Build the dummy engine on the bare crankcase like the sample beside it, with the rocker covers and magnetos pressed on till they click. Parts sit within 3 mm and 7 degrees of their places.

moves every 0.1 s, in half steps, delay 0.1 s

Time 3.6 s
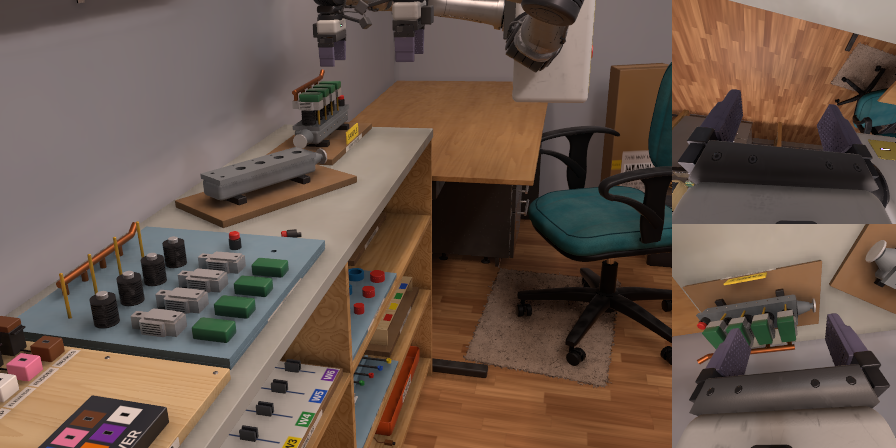C523 R494585742500600500471500404094e551552798 L536567638500600500529500596094e596532583

hold
B500501500
B500505501
B500510503
B500515505
B500520506
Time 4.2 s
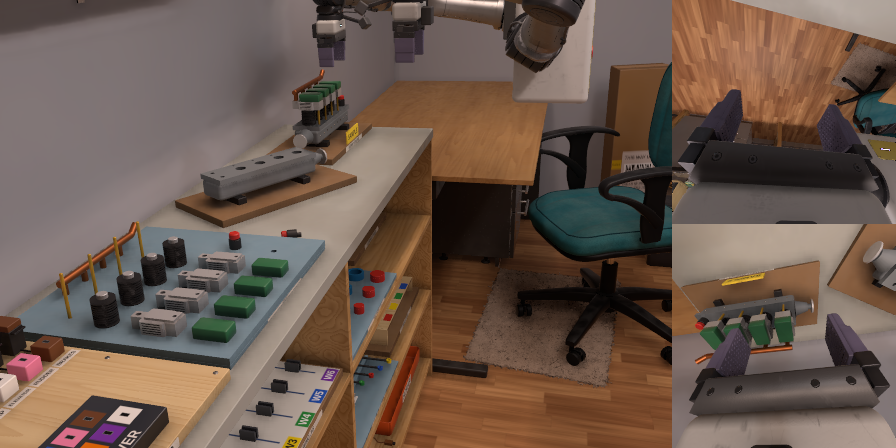C523 R493585740500600500471500404094e551552796 L536567635500600500528500596094e596532581

B501525507
B501529508
B501534509
B501538510
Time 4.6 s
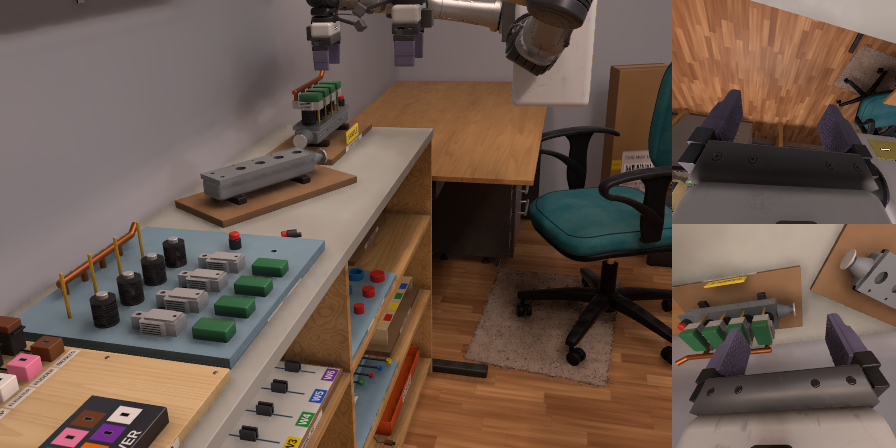C523 R490585726500600500474500404094e546552784 L534567623500600500526500596094e596532570

B502543512
B503547513
B503550514
B503553515
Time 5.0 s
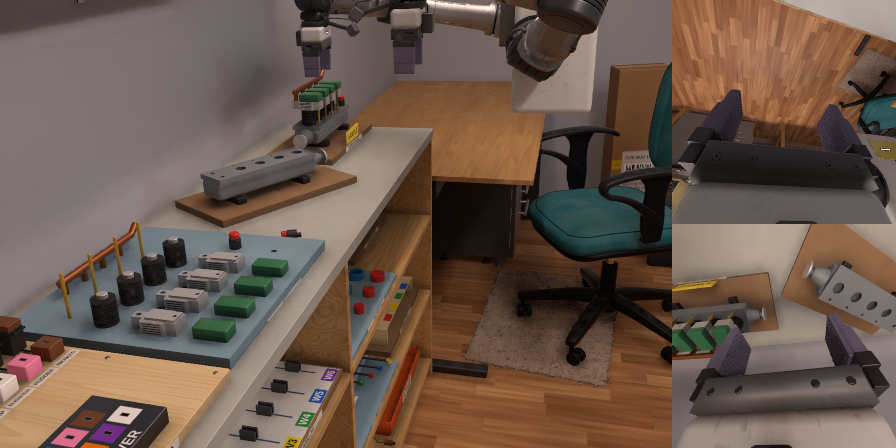C523 R484585704500600500477500403094e538552764 L532567602500600500523500597094e595532551

B504557516
B506560516
B507563517
B508565518
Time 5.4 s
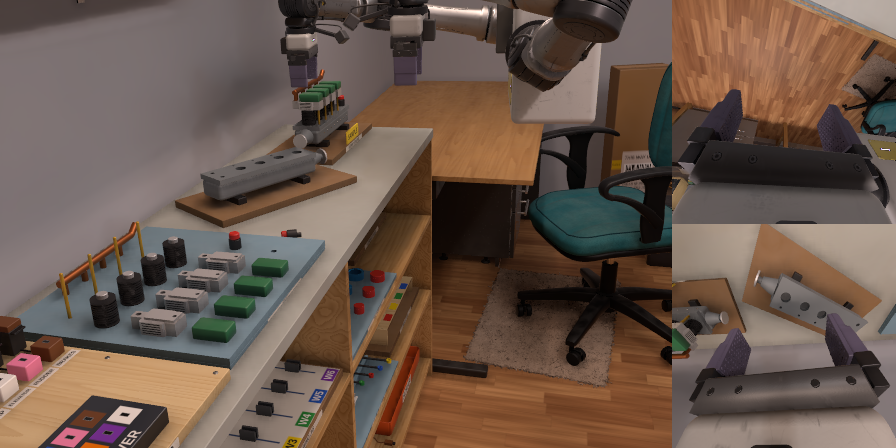C523 R476585673500600500482500402094e527552735 L529567574500600500518500598094e595532526

B509567519
B510569519
B511571519
B513572520
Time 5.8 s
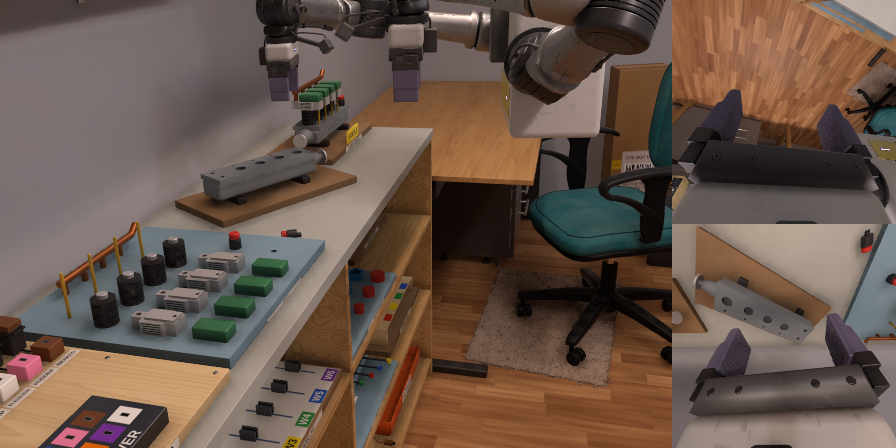C523 R467585636500600500487500401094e515552702 L526567540500600500513500599094e594532497

B514572520
B515572520
B516572520
B517571520
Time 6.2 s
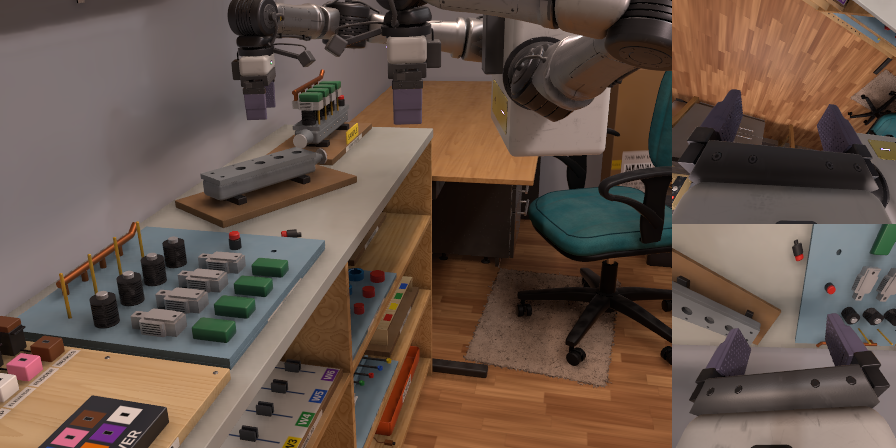C523 R457585592500600500494500400094e498552655 L522567500500600500506500600094e593532457

B518570520
B519569520
B520568519
B521566519
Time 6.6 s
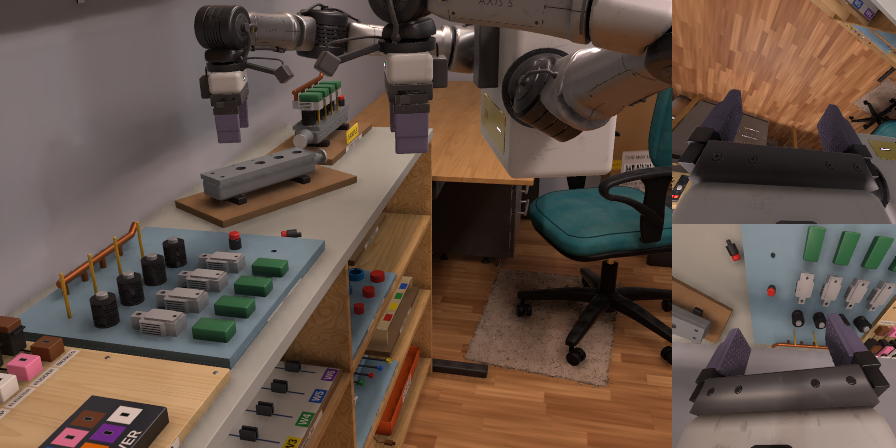C523 R450585557500600500500500400094e489552628 L520567469500600500500500600094e593532434

B521564518
B520561518
B520558517
B521555516
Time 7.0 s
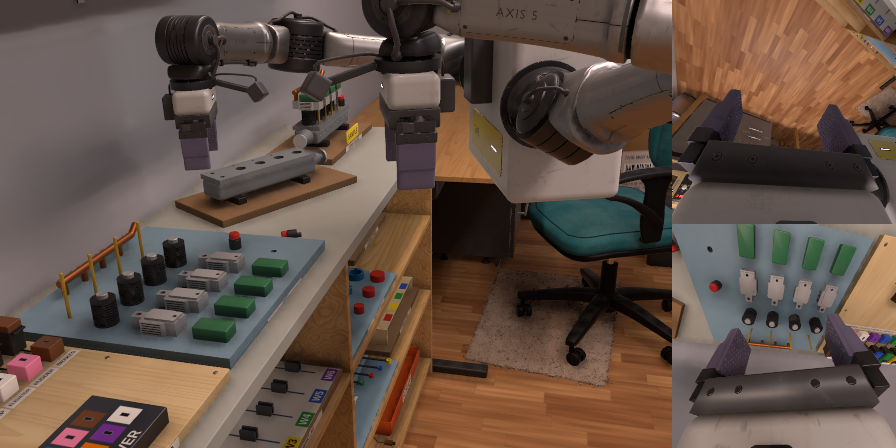C523 R442585521500600500505500400094e477552593 L517567437500600500495500600094e592532406

B521552515
B519549515
B518545514
B518541512
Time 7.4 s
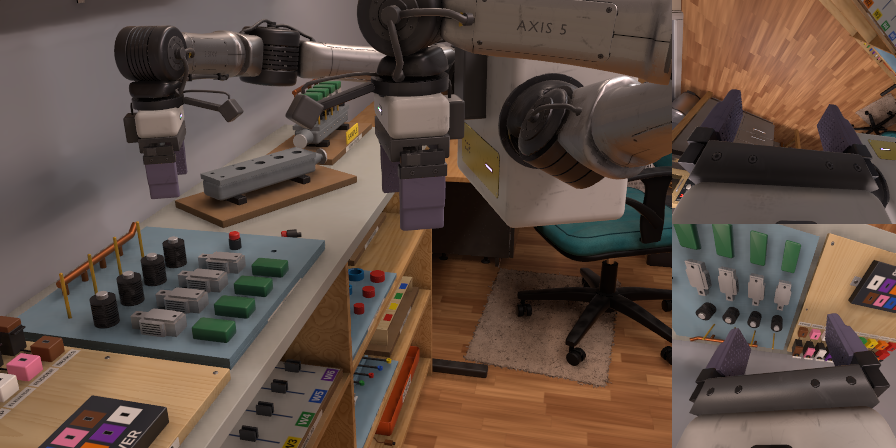C523 R437585490500600500510500400094e468552564 L515567410500600500490500599094e592532383

B516537511
B514533510
B513528509
B512524507
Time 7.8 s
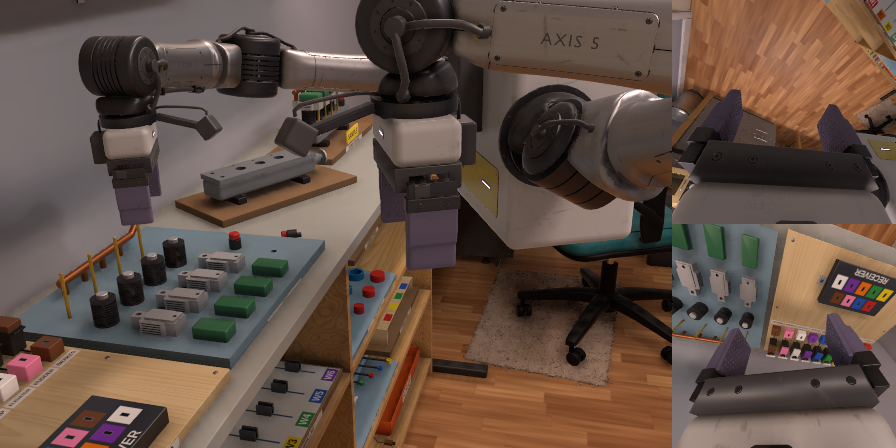C523 R433585468500600500513500401094e461552543 L514567390500600500486500599094e591532366

B510520506
B508516505
B505512504
B503507502
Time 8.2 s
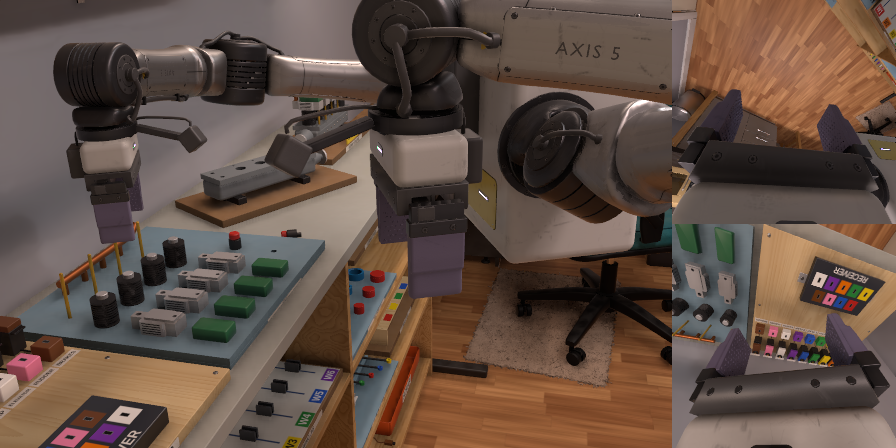C523 R430585456500600500515500401094e458552532 L513567380500600500484500599094e591532357

hold
hold
hold
hold
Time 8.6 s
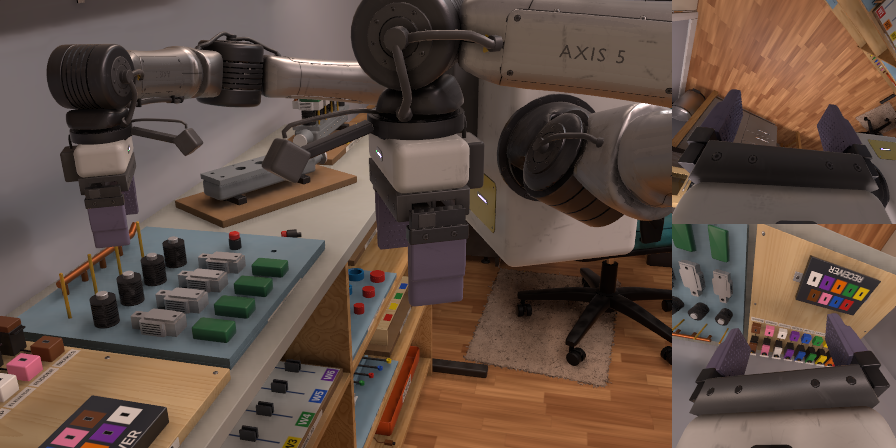C523 R430585454500600500516500401094e457552529 L513567378500600500484500599094e591532355

hold
hold
hold
R500488500500504500464
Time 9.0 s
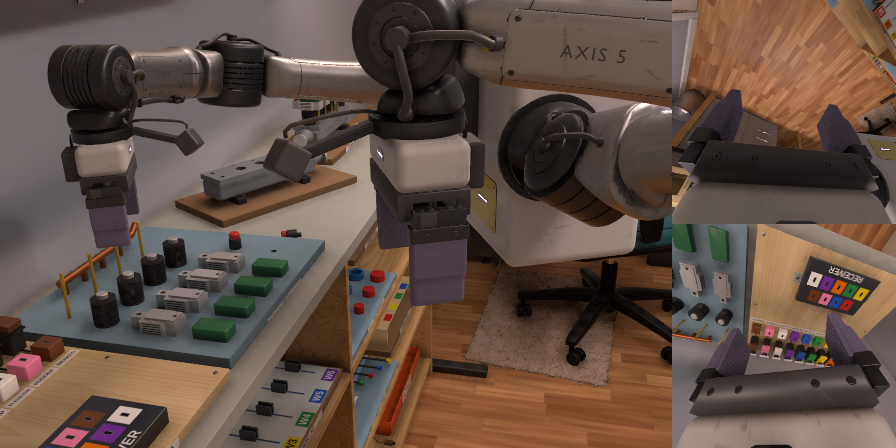C523 R430585453500600500516500401094e457552529 L513567378500600500484500599094e591532355

R500480504500508500500
R497490522500514500500
R495508544500518500500
R494520566500524500500
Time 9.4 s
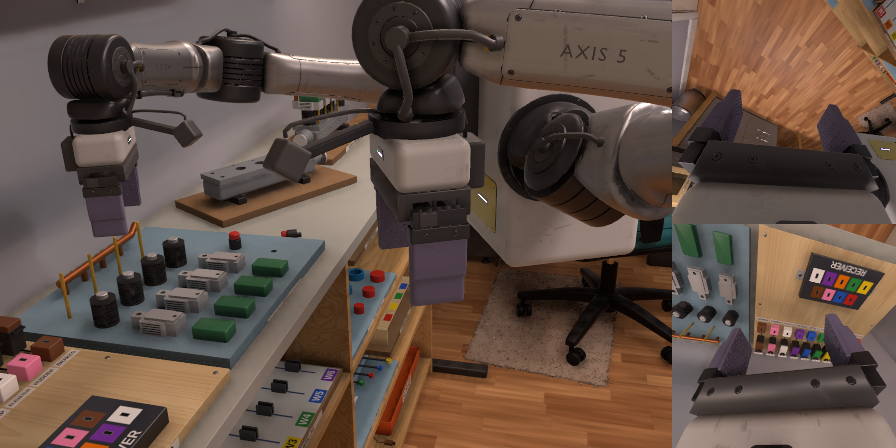C523 R430583457500600500508500400086e457551531 L513567378500600500484500599094e591532355

R492528580500530500500
R491532590500534500500
R490532594500534500500
R490534596500534498500
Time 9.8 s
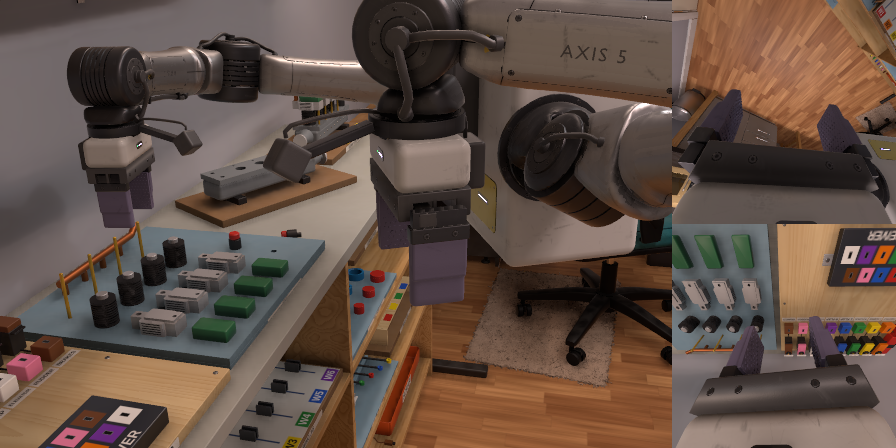C523 R428589475499600500485500401058e453554549 L513567378500600500484500599094e591532355

R490534596500536498500
R492534594500536500500
R492534594500534500500
R490534596500534500500
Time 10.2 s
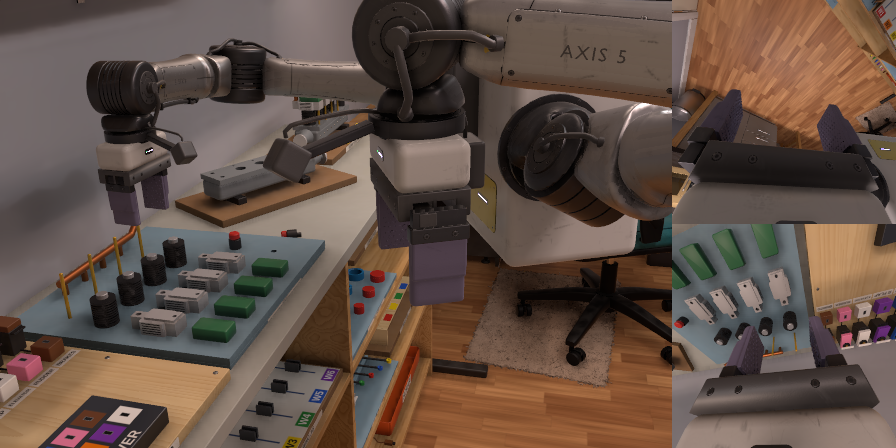C523 R426596495500600500459499409058e454559569 L513567378500600500484500599094e591532355

R490534596500536498500
R490534596500536498500
R490532594502534500500
R490534594502534500500
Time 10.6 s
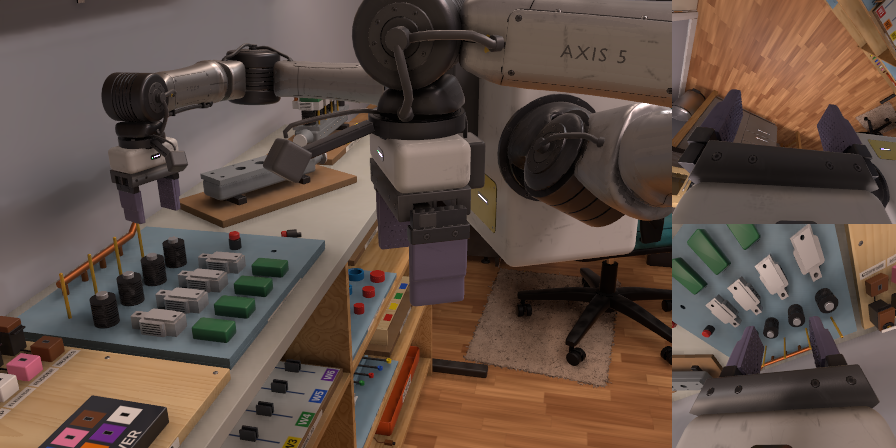C523 R423604517500600500436500423058e459564588 L513567378500600500484500599094e591532355

R490534594500536500500
R490534596500536500500
R490532594500534500500e538506563
R491530588500532500500
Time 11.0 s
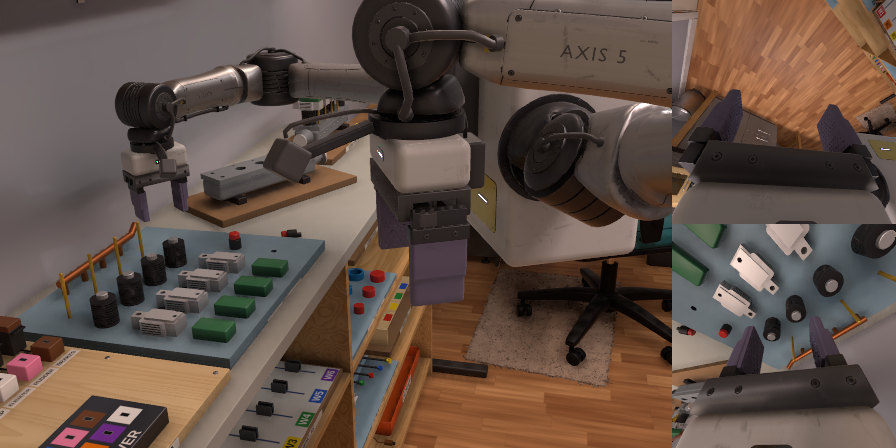C523 R421611537500600500418500443058e466568603 L513567378500600500484500599094e591532355

R492526578500528500500
R494524564500524500500
R494518550502518500500
R496512536502512500500
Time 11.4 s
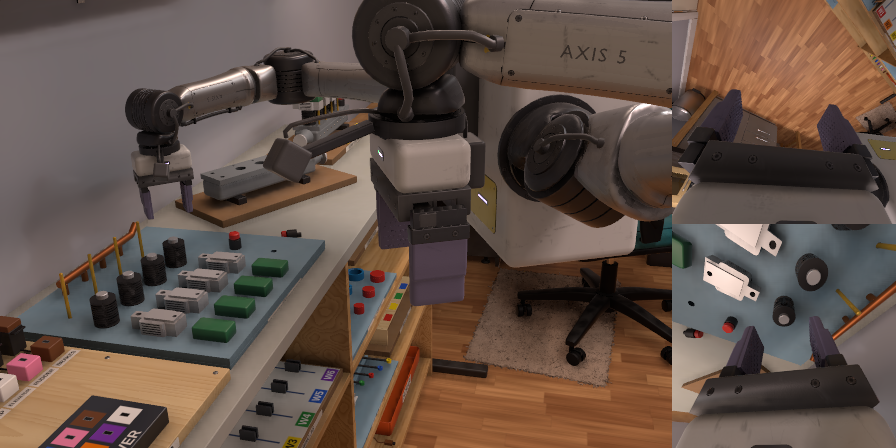C523 R420617553500600500408500461058e474570614 L513567378500600500484500599094e591532355

R497508522500508500500
R499504510
R500500502500502500500
hold
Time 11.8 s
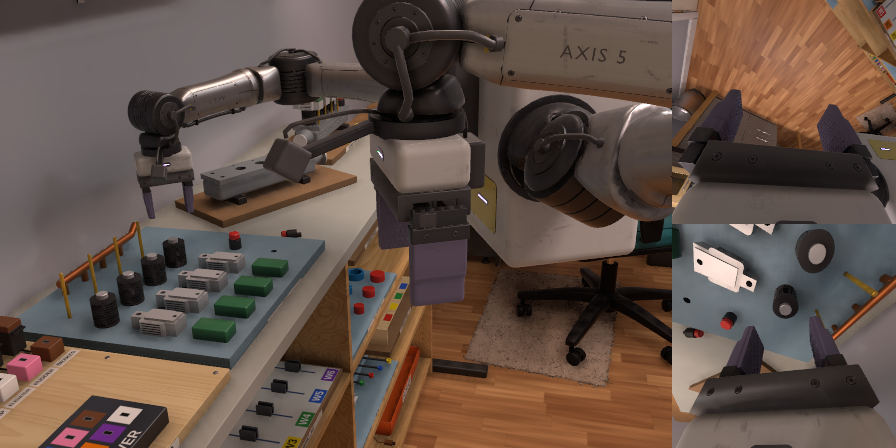C523 R419618558500600500406500466058e476570616 L513567378500600500484500599094e591532355

hold
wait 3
R500510500500500500496
R500522498
R500536498
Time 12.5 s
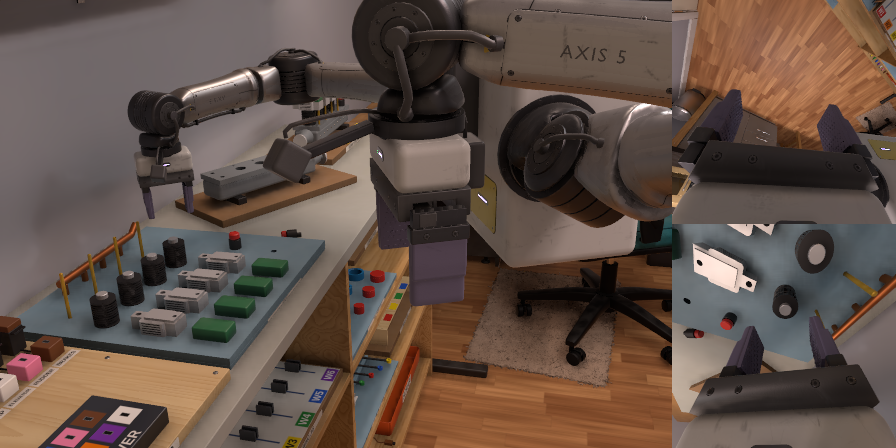C523 R419619557500600500406500466058e476571616 L513567378500600500484500599094e591532355

R498546498
R498550498
R498550498
R498546498
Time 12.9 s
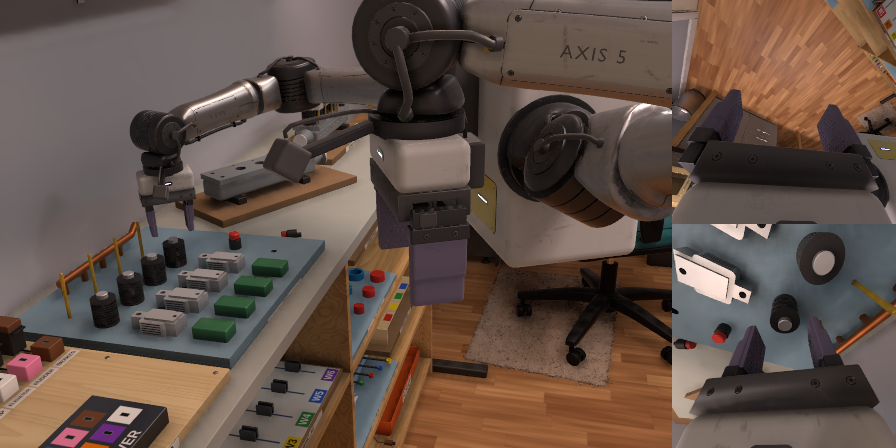C523 R419628557500600500406500466054e475575615 L513567378500600500484500599094e591532355

R500542500
R500530500
R500520500
hold
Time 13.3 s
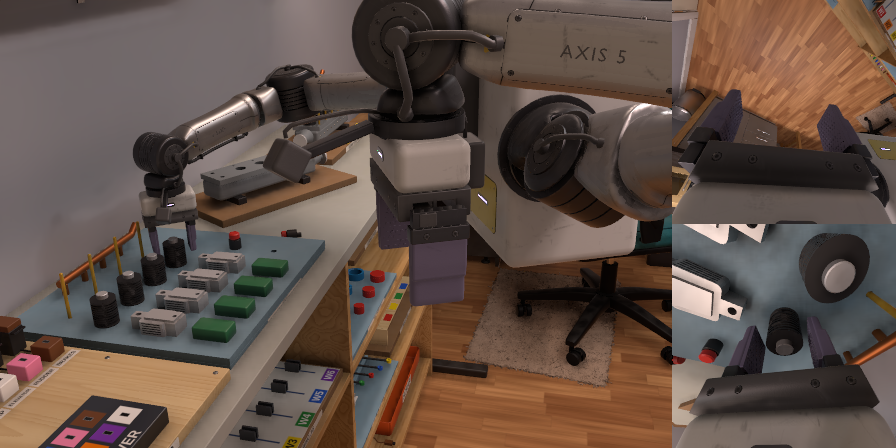C523 R419637557500600500406500466054e475578614 L513567378500600500484500599094e591532355

R500502500
R500500500500500500460
R500500500500500500460
R500500500500500500460
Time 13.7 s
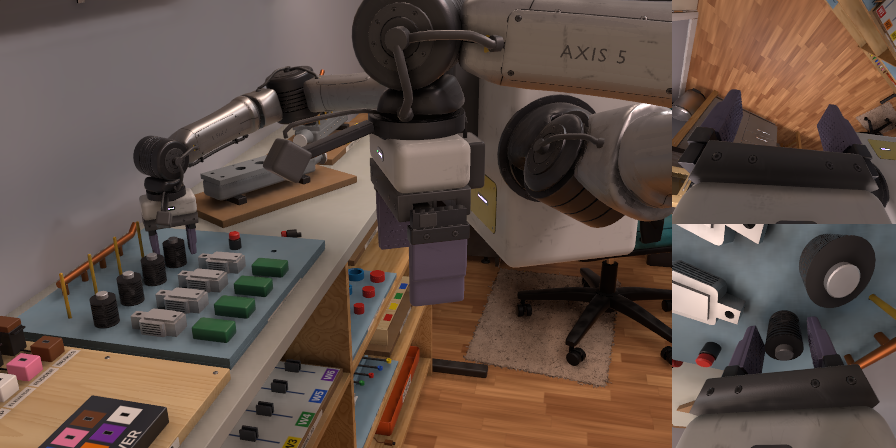C523 R419638557500600500406500466054e475579614 L513567378500600500484500599094e591532355

R500500500500500500460
R500500500500500500460
R500500500500500500490
R500498500500500500490
R500488500500500500490
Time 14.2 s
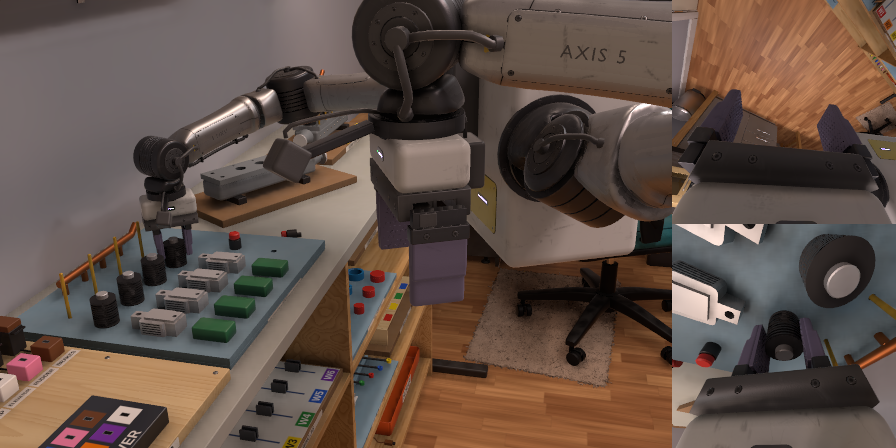C523 R419639557500600500406500466039e475579614 L513567378500600500484500599094e591532355

R502476502
R502466512
R505462527
R511468554
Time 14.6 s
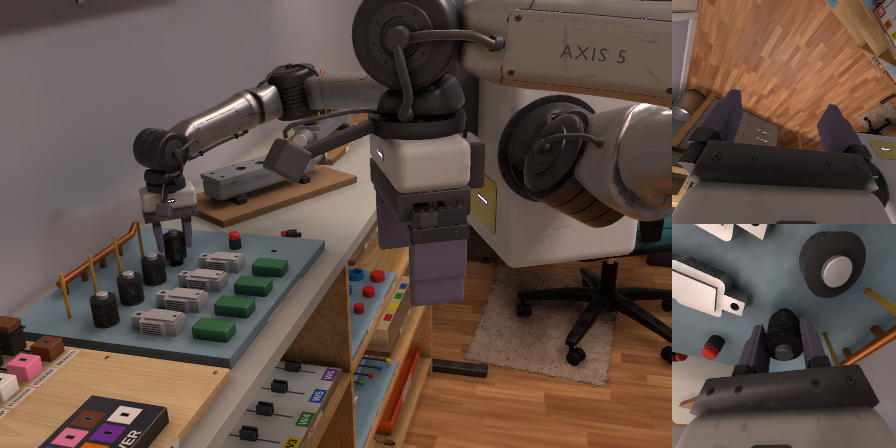C523 R419634558500600500406500466039e476577615 L513567378500600500484500599094e591532355

R517476577e546480548
R521476591e556480553
R520476597e556484549
R520478599e557486545
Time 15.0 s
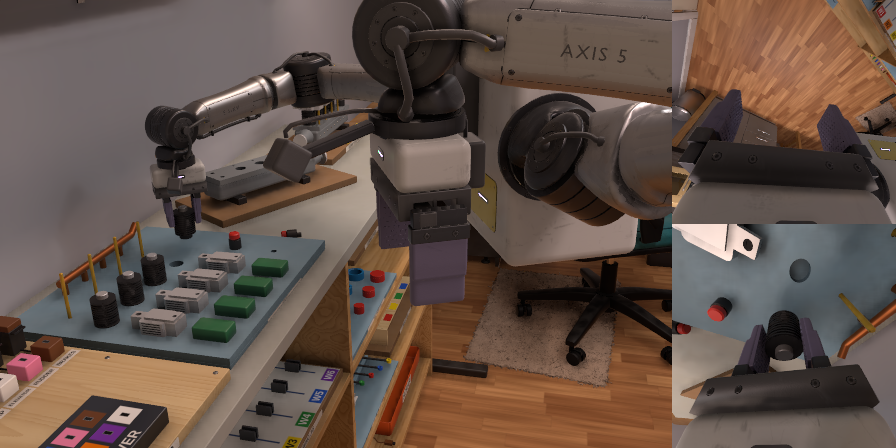C523 R422628573500600500406500466039e485573625 L513567378500600500484500599094e591532355

R520476597
R522476597
R522476597
R520476597
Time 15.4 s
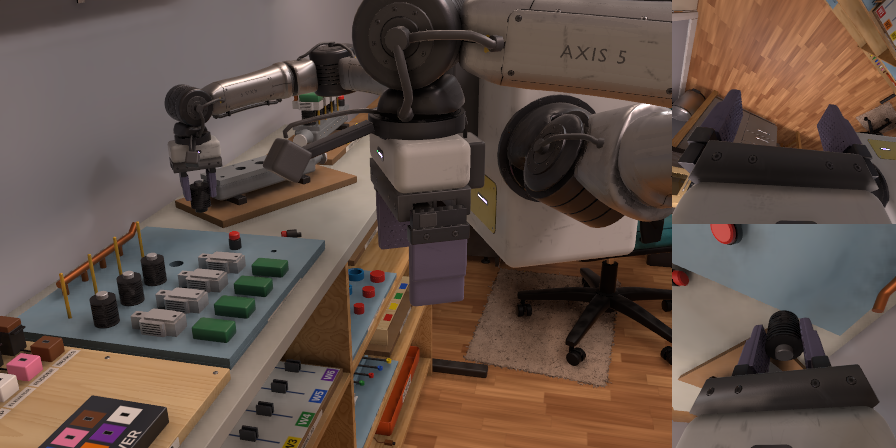C523 R427622595500600500406500466039e498570634 L513567378500600500484500599094e591532355

R520478597
R520480599
R522480599
R520482597
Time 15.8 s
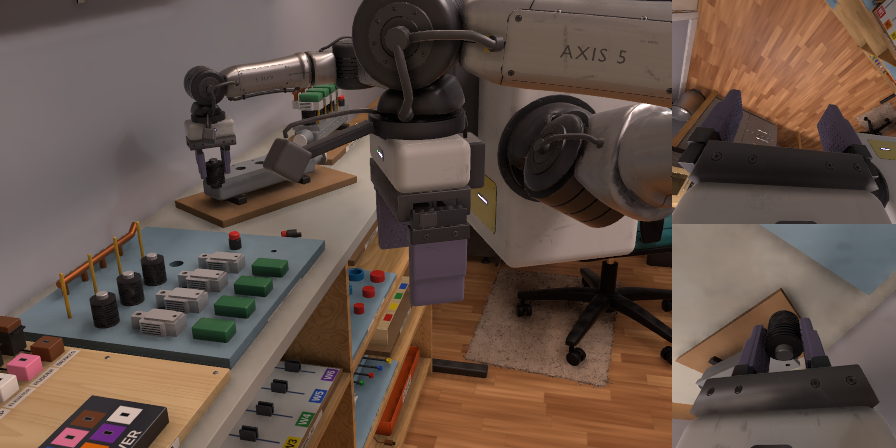C523 R431618616500600500406500466039e509569640 L513567378500600500484500599094e591532355

R520484597
R519486591
R518488581
R514490566
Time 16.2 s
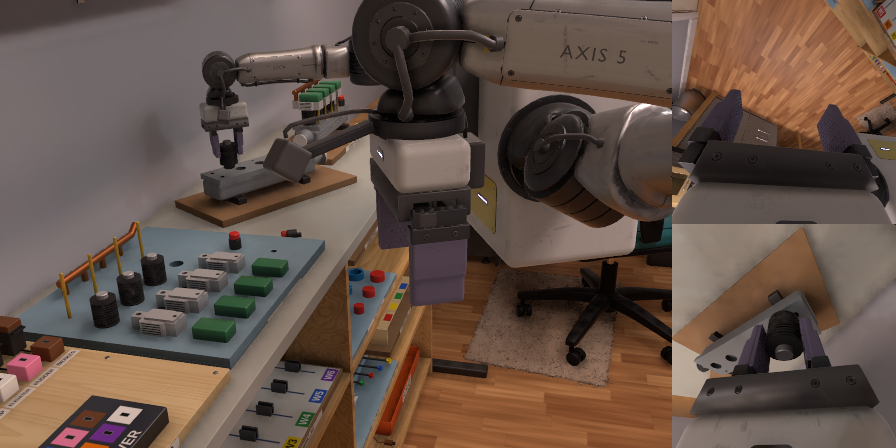C523 R435614638500600500406500466039e517568643 L513567378500600500484500599094e591532355

R510492552
R508496535
R505498523
R503498510
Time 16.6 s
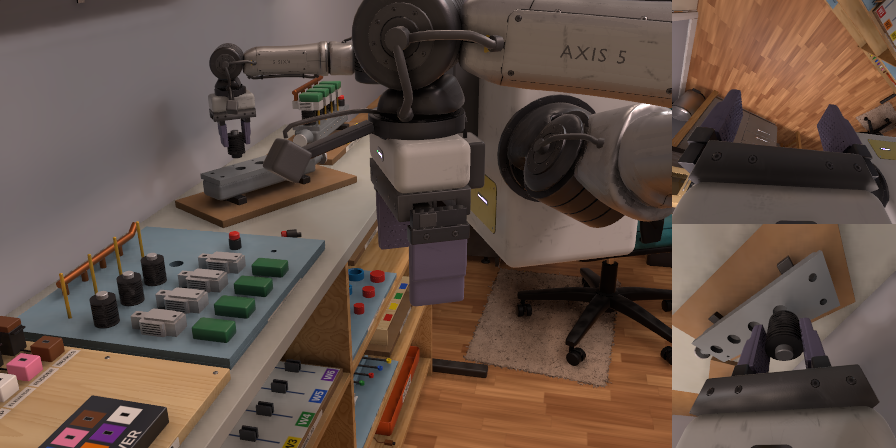C523 R438612649500600500406500466039e519568644 L513567378500600500484500599094e591532355

hold
R500500500
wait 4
R500502500
R500506500
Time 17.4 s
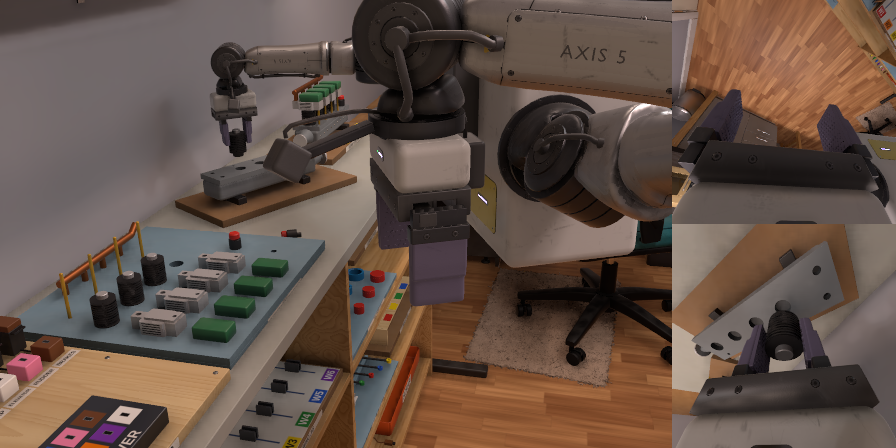C523 R438612651500600500406500466039e520568644 L513567378500600500484500599094e591532355

R500510500
R500512500
R500510500
R502510500
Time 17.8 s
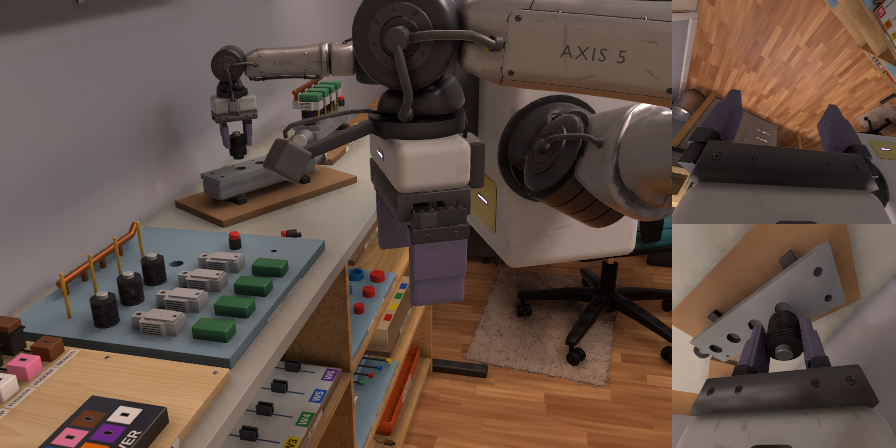C523 R438614651500600500406500466039e520568644 L513567378500600500484500599094e591532355

R502510500
R500510498
R500510498
R500512500
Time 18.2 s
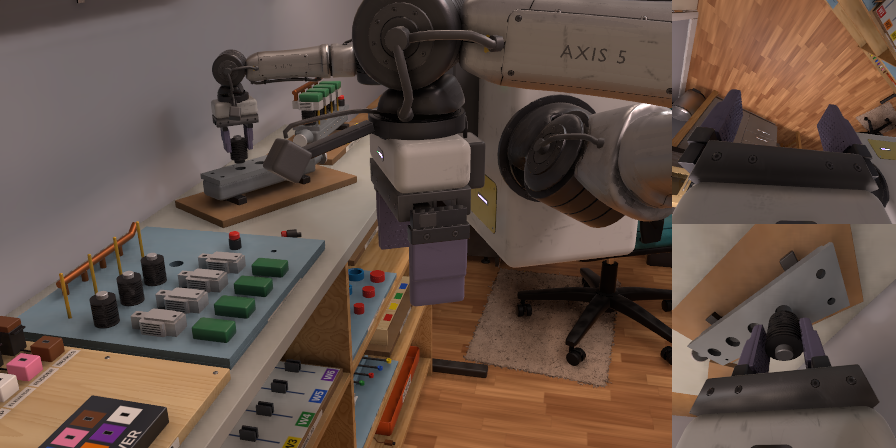C523 R438616651500600500406500466039e520568644 L513567378500600500484500599094e591532355

R502512500
R502510500
R500510500
R500510500
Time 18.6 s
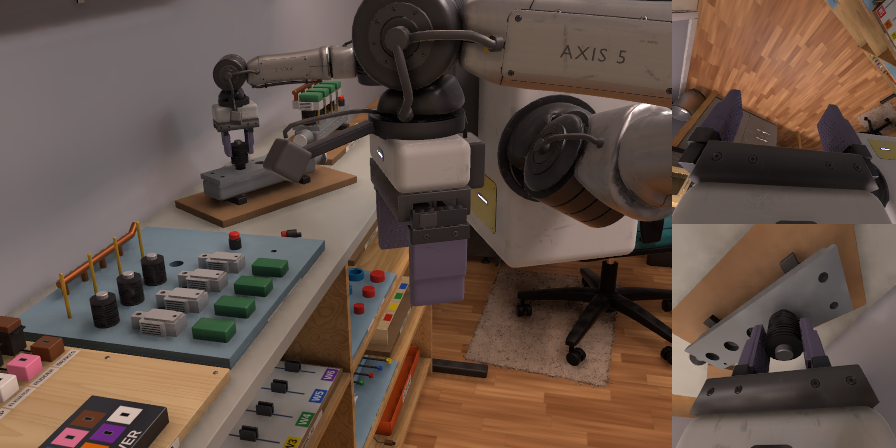C523 R439619651500600500406500466039e520569644 L513567378500600500484500599094e591532355

R500510500
R500510500
R500512500
R500512500
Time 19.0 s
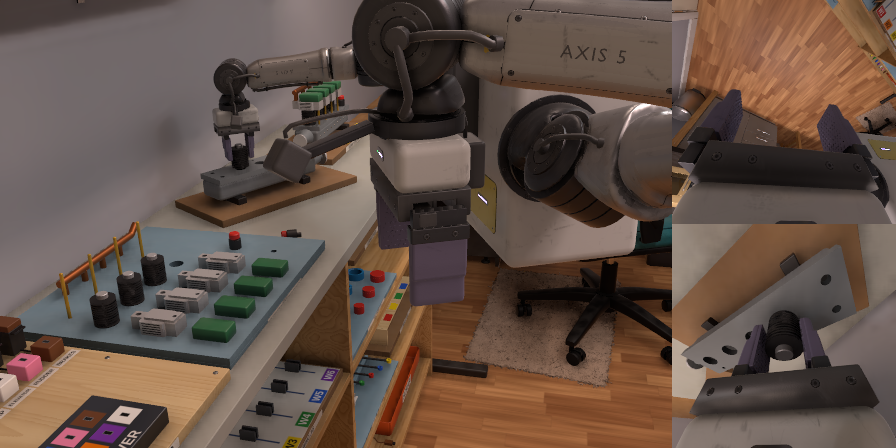C523 R439621651500600500406500466039e520569644 L513567378500600500484500599094e591532355

R500508500
hold
hold
R500500500
hold
